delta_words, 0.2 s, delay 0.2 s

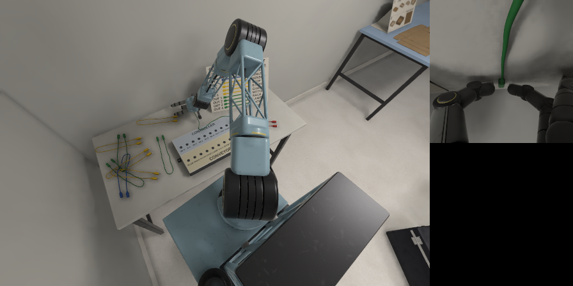R -172 956 917, -34 73 59, -91 -9 -41, 23, tips 0 -24 158, 30 122 159, 0 22 160, -30 125 157. Base. Head -37 58. Camera 970, 0 85 53, 100 0 0

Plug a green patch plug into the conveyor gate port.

R down 10 near 1 tipaway 0 close 9t500505500i500502498m500495500r500500500 B500500500 E500500
